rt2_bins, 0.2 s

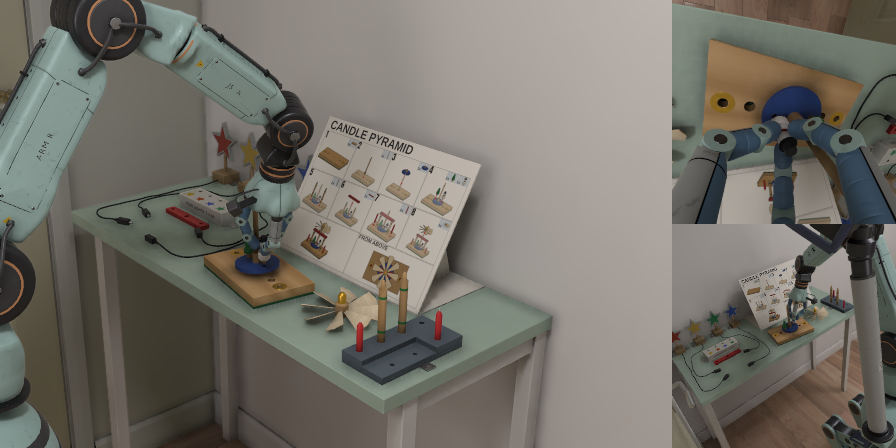R 474 24 81, 5 30 -95, 38 88 29, 11, tips 0 -12 146, 11 6 146, -14 7 147. Base. Camera -440 -1146 724, 63 68 -38, 74 -67 2

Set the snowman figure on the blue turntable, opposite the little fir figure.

0 128 129 127 128 126 128 255 128 128 128 128 128 128 128 128 128 128 128 128
